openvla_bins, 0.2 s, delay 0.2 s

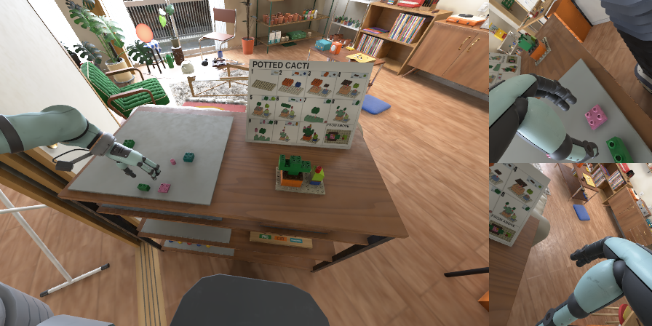R 413 -124 250, -3 69 73, 53 -61 59, 81, tips 13 -10 103, 18 89 104, 3 90 105. L -304 36 512, 2 63 78, -100 0 4, 54, tips 13 -6 104, 20 -72 105, 6 -73 105. Base. Head 7 43. Camera 500, -2 -63 -78

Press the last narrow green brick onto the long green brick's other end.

128 128 128 128 128 128 255 128 128 128 128 128 128 128 128 128 123 134 135 128 134 136 170 128 128 128 128 128 128 128 128 128 128 128 128 128 128
